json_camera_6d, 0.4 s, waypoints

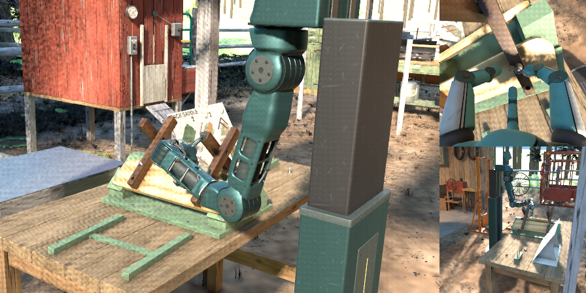R -72 96 1625, 37 55 75, 12 77 -63, 47, tips 0 -31 152, 28 16 152, -27 16 152. Base. Camera 641, 4 -97 -25
{"arm": {"position": [-0.072, 0.096, 1.625], "rotation": [0.922, -0.321, -0.218, 0.119, 0.768, -0.629], "gripper": 0.047, "thumb": [0.000, -0.031, 0.152], "index": [0.028, 0.016, 0.152], "middle": [-0.027, 0.016, 0.152]}, "base": [0.000, 0.000, 0.000]}

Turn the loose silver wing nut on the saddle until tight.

{"arm": {"position": [-0.097, 0.088, 1.622], "rotation": [0.923, -0.317, -0.220, 0.114, 0.768, -0.630], "gripper": 0.050, "thumb": [0.000, -0.031, 0.152], "index": [0.031, 0.018, 0.154], "middle": [-0.027, 0.015, 0.152]}, "base": [0.000, 0.000, 0.001]}
